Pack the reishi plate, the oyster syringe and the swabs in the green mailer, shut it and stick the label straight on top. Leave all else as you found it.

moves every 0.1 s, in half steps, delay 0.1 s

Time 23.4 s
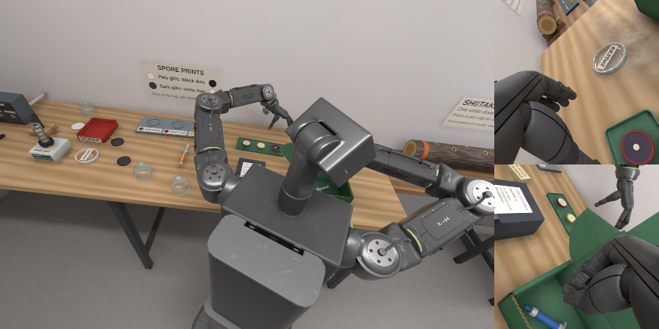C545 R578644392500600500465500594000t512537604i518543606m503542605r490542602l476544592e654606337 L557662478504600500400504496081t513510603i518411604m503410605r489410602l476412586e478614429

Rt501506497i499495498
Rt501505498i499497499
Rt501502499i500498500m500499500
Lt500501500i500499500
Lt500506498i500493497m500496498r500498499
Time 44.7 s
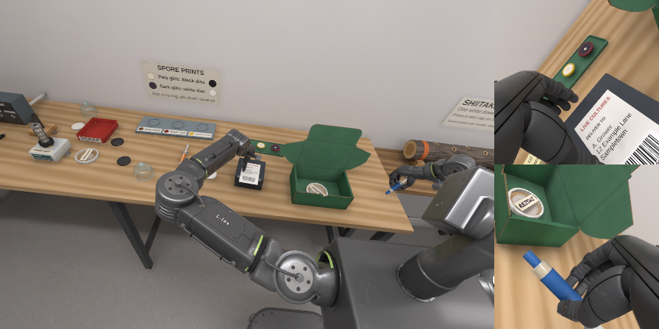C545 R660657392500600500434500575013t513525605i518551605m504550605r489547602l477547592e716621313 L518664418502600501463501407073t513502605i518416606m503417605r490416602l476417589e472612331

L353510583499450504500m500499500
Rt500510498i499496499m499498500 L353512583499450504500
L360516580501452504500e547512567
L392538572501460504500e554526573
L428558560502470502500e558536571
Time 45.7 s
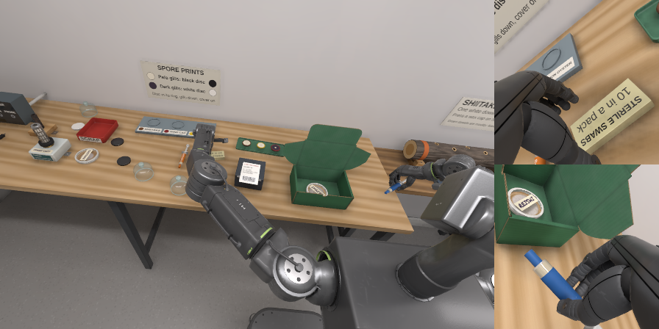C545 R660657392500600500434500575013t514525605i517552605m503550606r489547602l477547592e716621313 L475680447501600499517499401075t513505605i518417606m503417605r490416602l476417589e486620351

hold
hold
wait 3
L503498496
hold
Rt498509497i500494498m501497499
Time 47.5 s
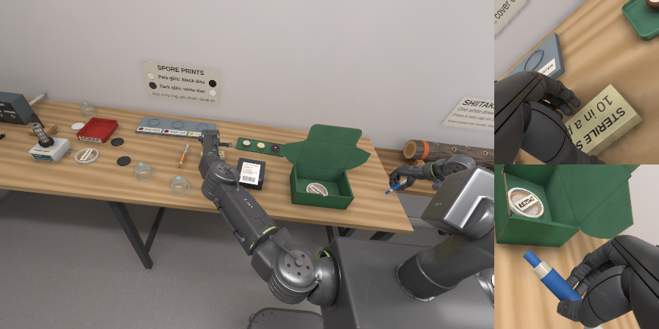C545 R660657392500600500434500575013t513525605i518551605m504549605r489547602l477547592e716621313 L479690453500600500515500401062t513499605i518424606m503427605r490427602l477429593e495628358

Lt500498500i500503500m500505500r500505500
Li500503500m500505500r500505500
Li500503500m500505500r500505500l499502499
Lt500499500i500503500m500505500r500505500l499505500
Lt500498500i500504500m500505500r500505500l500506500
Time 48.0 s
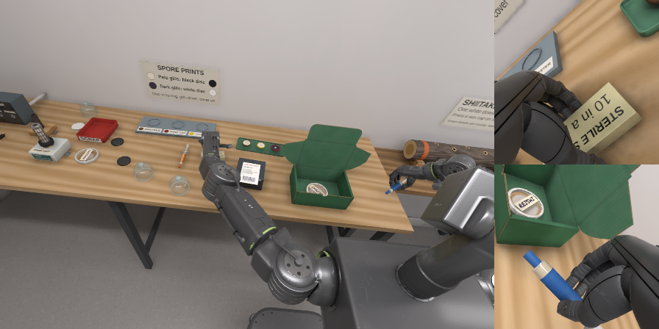C545 R660657392500600500434500575013t513525605i518551605m504549605r489547602l477547592e716621313 L479691453500600500515500401053t513497605i518428606m503434605r490434602l477431591e496630358

Li500504500m500505500r500505500l500506500
Li500504500m500505500r500505500l500506500
Lt500499500i500505500m500505500r500505500l500505500
Li500505500m500506500r500505500l500505500
Lt500503500i500506500m500500499r500505500l500505500
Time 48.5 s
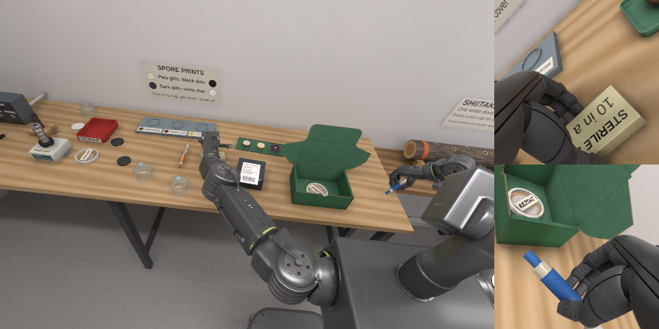C545 R660657392500600500434500575013t513525605i518551605m504549605r489547602l477547592e716621313 L479691453500600500515500401046t513496605i517435606m503441606r490442602l477440591e496629358

Lt500503499i500506499r500505500l500505500
Li500506500r500499500l500505500
Lt499502500i500506500l500505500
Ll500505500
Li500506500l500505500
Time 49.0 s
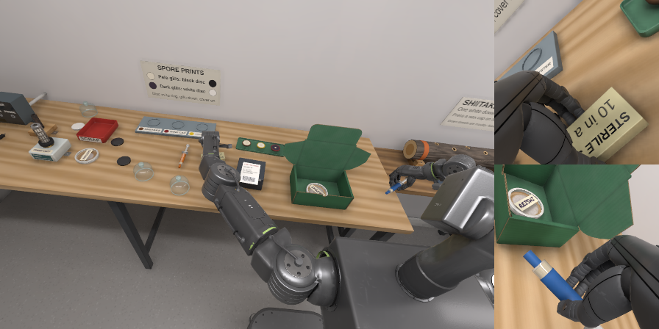C545 R660657392500600500434500575013t513525605i518551605m504549605r489547602l477547592e716621313 L479691453500600500515500401046t513501605i517444606m503441605r490443602l477448592e496629358

Li500501500m500499501l500501500
Lt500494500i500503499m500501500r500501500l500496500
Lt501489501i500504499
Rt499510497i500496499m500497498r501498499 Li500505498
Li500507498m500502499r500501500
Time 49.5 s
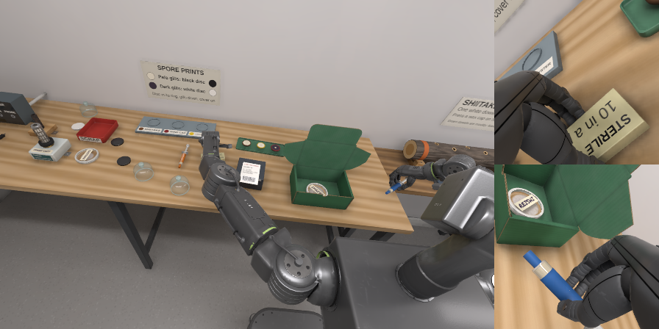C545 R660657392500600500434500575013t513525605i518551605m504549605r489547602l477547592e716621313 L479691453500600500515500401043t512499605i518445606m503441605r490444602l477447592e496629358

Lm500502500
Lr500501500l500501500
Lr500501500
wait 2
L501478496
L501454496
L501422496
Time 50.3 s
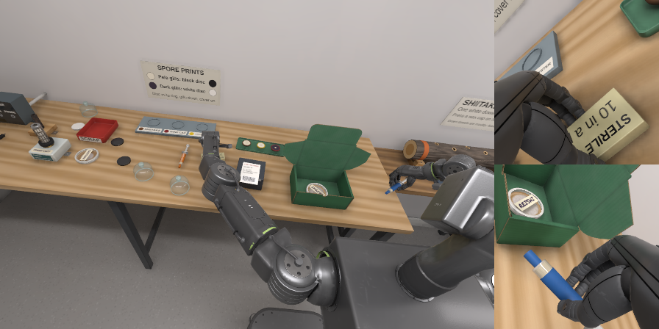C545 R660657392500600500434500575013t513525605i518551605m504549605r490547602l477547592e716621313 L479690453500600500515500401042t512498605i518445606m503443605r490445602l477448592e495629358

L508400491
L533396473506504501500e456418464
L564404451510508500500e434418435
L594424428516512501500e423436417
L617440413520514500500e426468414
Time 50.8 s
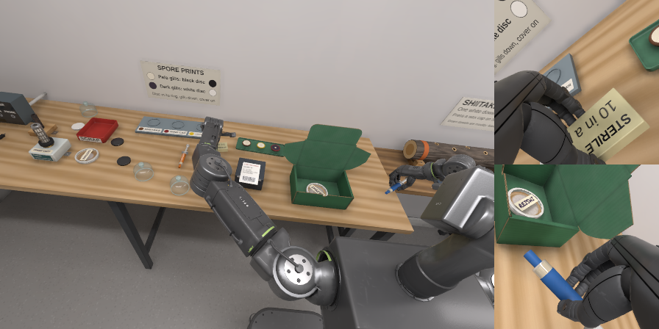C545 R660657392500600500434500575013t513525605i518551605m504549605r490547602l477547592e716621313 L484671450499600503513503401042t512499605i518445606m503443605r490445602l477448592e487615351

L628446407522514500500e437488420
L632450408525516498500
L634452408522516500500
L636456411518516499500
L639464417514516501500
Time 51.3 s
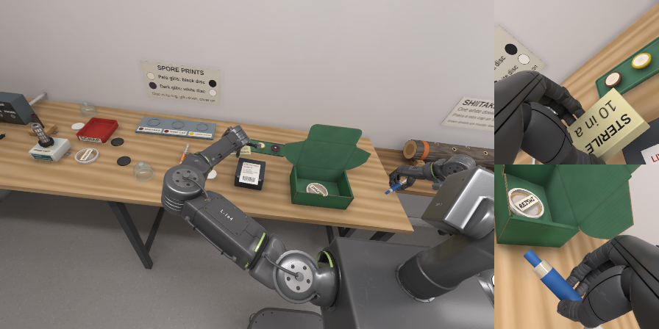C545 R660657392500600500434500575013t513525605i518551605m504549605r490547602l477547592e716621313 L510659432500598520503520402042t512499605i518445606m503443605r490445602l477448592e474611335

L642474422508518499500e514482515
Rt500510498r500499500 L649484431500518500500e533472541
L651492438494518501500e549464558
L656502447487518502500e570462576
L657512453481520503500e585462582
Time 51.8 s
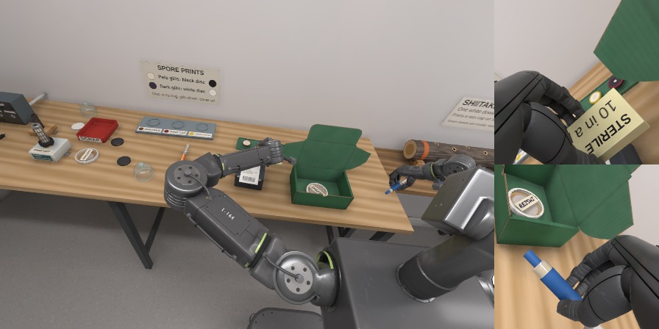C545 R660657392500600500434500575013t514525605i518551605m504550605r490547602l477547592e716621313 L541653416502597526491526404042t512499605i518445606m503443605r490445602l477448592e477607338

L658518459477520504500e602466587
L655522465475518504500t502493500r500502500e613472583
L644524469475516504500e614482575
L627522472477514502500e605488560
L599516479482512501500
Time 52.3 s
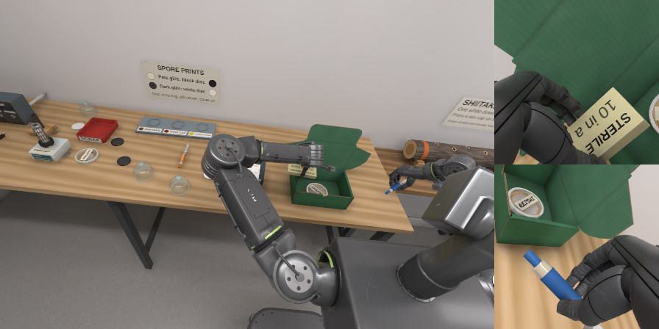C545 R660657392500600500434500575013t514525605i518551605m504550605r490547602l477547592e716621313 L575658407501600509478509403042t513499605i518445605m503443605r490446602l477448592e499600356

L570512484488510500500
L538506491
L515500495498502500500t500492501r500502499
hold
hold
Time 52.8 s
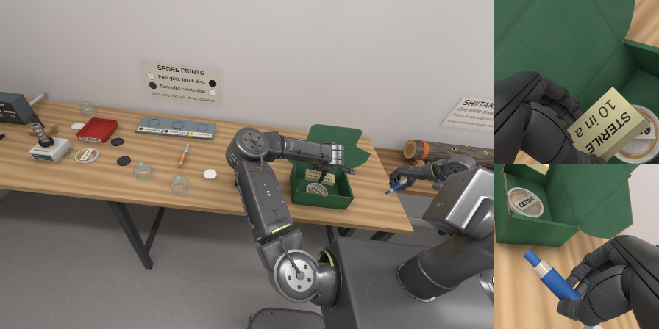C545 R660657392500600500434500575013t514525605i518551605m504550605r490547602l477547592e716621313 L590660404500600500471500404042t514499605i518445605m503443605r490446602l477448592e511599362

hold
Lt499491500r500501500
hold
L494500497
L494500499
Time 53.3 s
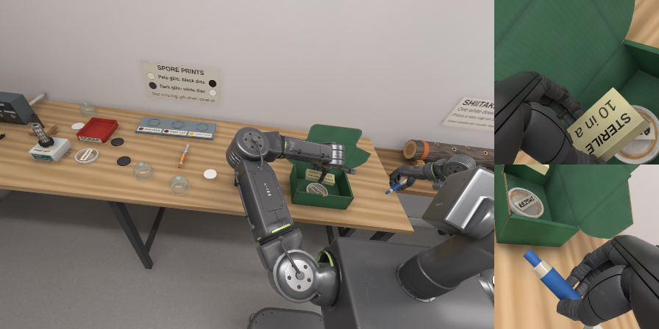C545 R660657392500600500434500575013t514525605i518551605m504550605r490547602l477547592e716621313 L590660404500600500472500404042t513499605i518445605m503443605r490446602l477448592e511599362

L494500499
hold
hold
Rt499509497m500497499r500497499
hold
L506504501
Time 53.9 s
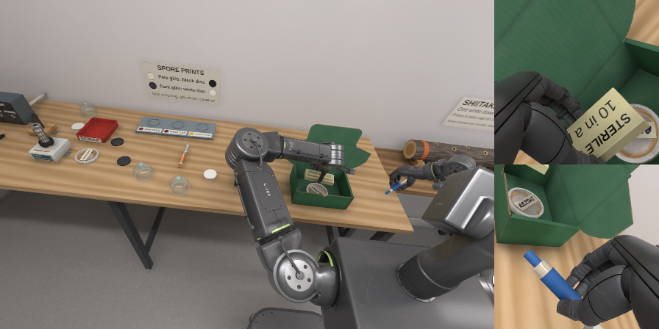C545 R660657392500600500434500575013t514525605i518551605m503550605r490547602l477547592e716621313 L590660404500600500472500404042t513499605i518445605m503443605r490446602l477448592e511599362

L519514506
L533534510
L542554514500498500500
L536572513e548536525
L523584508
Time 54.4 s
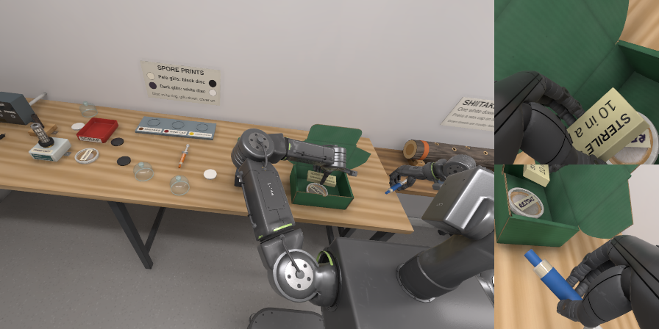C545 R660657392500600500434500575013t514525605i518551605m503549605r489546602l477547592e716621313 L595665406500600500472500404042t513499605i518445605m503443605r490446602l477448592e516602365

L508582501
L500570498
L499554496
L498542498
L498528498
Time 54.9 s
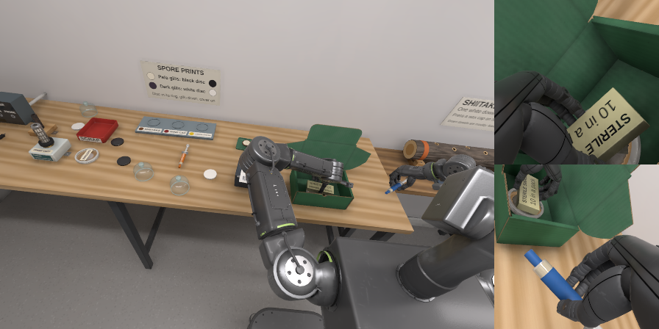C545 R660657392500600500434500575013t514525605i518551605m503549605r489546602l477547592e716621313 L598681407500600500473500404042t513499605i518445605m503443605r490446602l477448592e521611368

hold
hold
hold
hold
Lt500496500i500503499r500501500
Lt500501500i500501500r500501500
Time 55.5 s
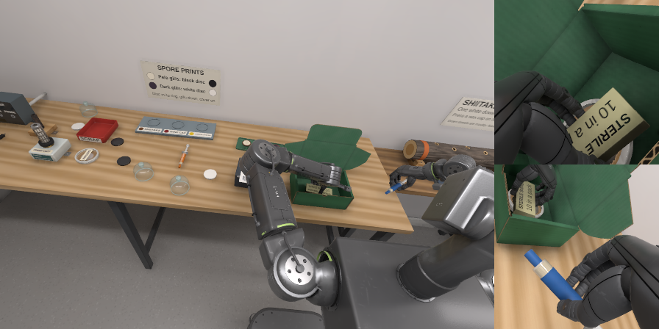C545 R660657392500600500434500575013t514525605i518551605m503549605r489546602l477547592e716621313 L598686407500600500472500404042t513499605i518445605m503443605r490446602l477448592e522614369

Li500499500m500499500r500499500l500499500
Lt500501500i500498500m500498500r500498500l500498500
L498500498t500501500i500497500m500497500r500497500l500497500
Lt500502500i500497500m500496500r500496500l500496500
Lt500505500i500491500m500490500r500490500l500490500
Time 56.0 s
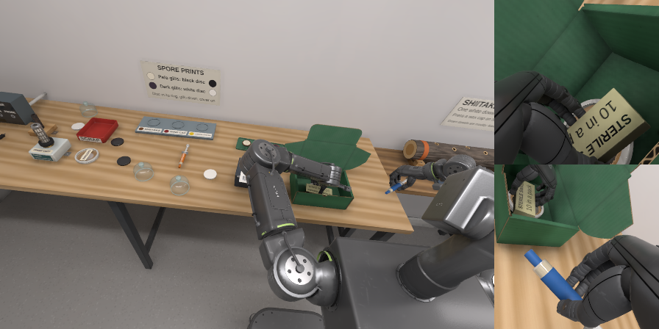C545 R660657392500600500434500575013t514525605i518551605m503549605r489546602l477547592e716621313 L598686407500600500473500404046t513501604i518443606m503441605r489444603l477446592e522614369

Lt500502500i500486500m500486500r500488500l499486500
Rt498510497 Lt500499500i500486500r500487500l499483500
Lt500496500r500490499l501489500
Lt500496500
Lt500496500l501499500
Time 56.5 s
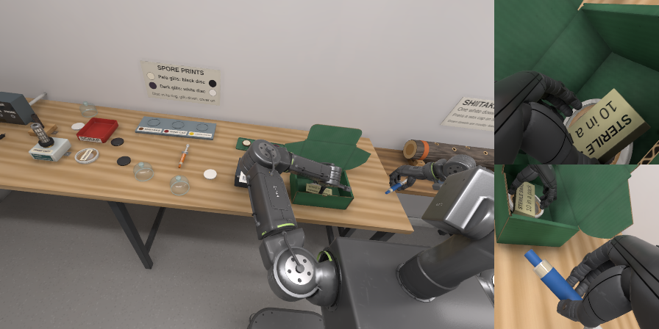C545 R660657392500600500434500575013t513525605i518551605m503549605r489546602l477547592e716621313 L598686407500600500473500404063t513502605i518427606m503427605r489428602l476426592e522614369

Lt500496500l500499500
Lt500496500
Lt500496500
hold
hold
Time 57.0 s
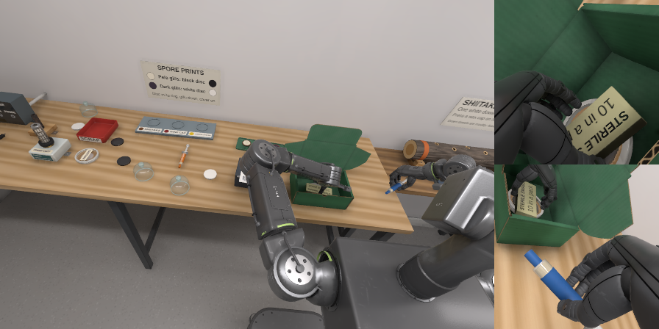C545 R660657392500600500434500575013t513525605i518551605m503550605r489546602l477547592e716621313 L598686407500600500472500404058t513496605i518426606m503426605r489426602l477424592e522614369

hold
R477500502500506500500 L496476499
R452500506500512500500 L496450499e497466493
R416502513500522500500 L496416499
R389504519500530500500 L493396495500504498500
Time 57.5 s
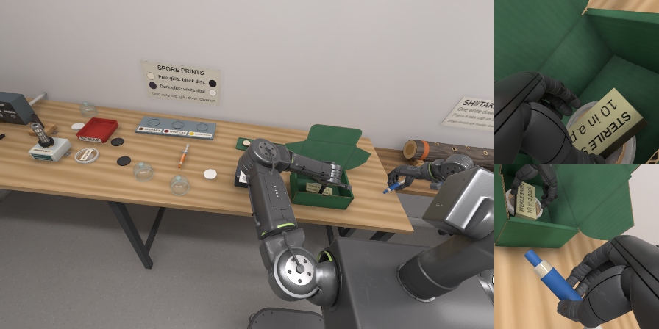C545 R657657392500600500436500577013t513525605i518551605m503550605r489546602l477547592e715621315 L598682407500600500473500404056t513495605i518426606m503426605r489426602l477424592e521612368

R364506524500538500500 L464390483503516496500
R349508526502542500500e423480620 L428398473507534493500e391456448
R339506528502544500500e402478629 L386420457510552488500e342482421
R337506526502544500500e384476627 L357440448513566484500e313510389
R347506523502542500500e372462611 L342456439515572482500e311536362
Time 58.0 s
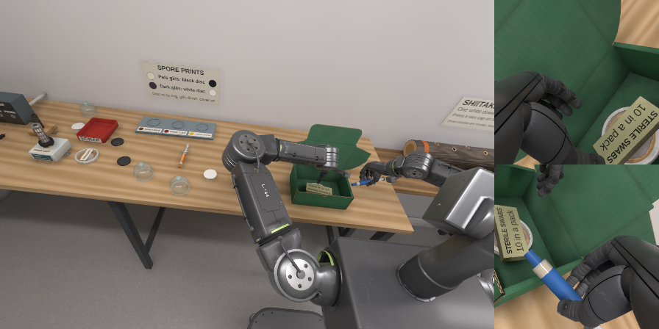C545 R633659397500600499456501590013t513525605i518551605m503550605r489546602l477547592e703617336 L591663405503600503461504408056t513495605i518426606m503426605r489426602l477424592e505601360

R366506521502538500500e372444589 L340462441516574480500
R401504517502530500500e392440560 L346464450516574480500
R433502512502522500500e418450536 L354462466516570480500
R464502506e448468519 L365464494516568480500
R485500503 L376466524515564482500
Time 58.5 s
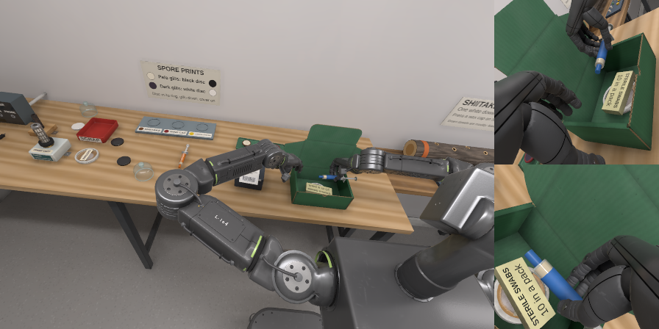C545 R602660403500600500484500599013t513525605i518551605m503550605r489546602l477547592e678607354 L555653393520598508419521446056t513495605i518426606m503426605r489426602l477424592e471613329

L399470541513554484500
L425478541510540488500
L454486528505524493500
hold
hold
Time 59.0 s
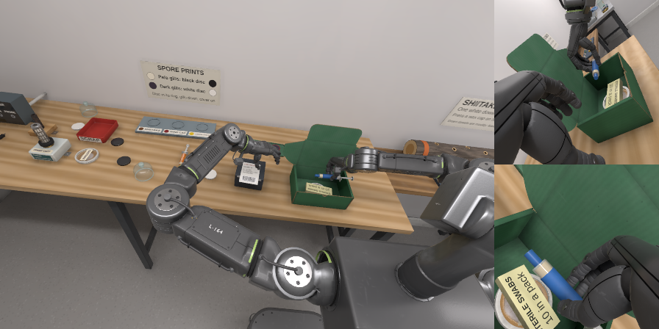C545 R600660403500600500486500599013t513525605i518551605m503550605r489546602l477547592e675605355 L534647400534594507408534480056t513495605i518426606m503426605r489426602l477424592e469618327

hold
hold
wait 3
R505500497 L505500497
hold
hold
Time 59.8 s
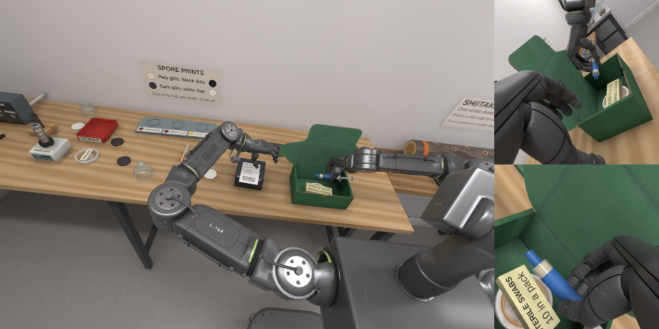C545 R600660403500600500486500599013t513525605i518551605m503550605r489546602l477547592e675605355 L533647400534594507408534482056t513495605i518426606m503426605r489426602l477424592e469618327

hold
R498500500 L502498498
R485512505
R470530511
R463556516
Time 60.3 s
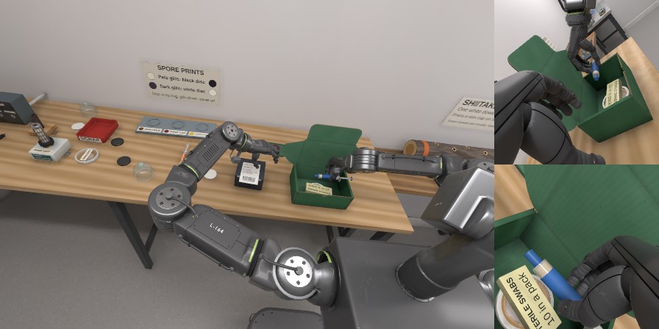C545 R599662404500600500486500599013t513525605i518551605m503550605r489546602l477547592e675605356 L534647400534594506408534482056t513495605i518426606m503426605r489426602l477424592e469618327

R465576514
R478582508
R491574503e481540513
R500558498
R502542498
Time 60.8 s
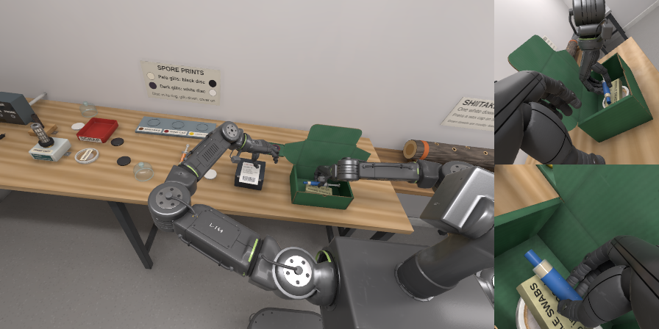C545 R593677407500600500486500599013t513525605i518551605m503550605r489546602l477547592e668614360 L534647400534594506408534482056t513495605i518426606m503426605r489426602l477424592e469618327

R502524498
R500510498
hold
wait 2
Rt499505499i500497499m500499499r500499499
Rt501500500i500499500m500499500r500499500
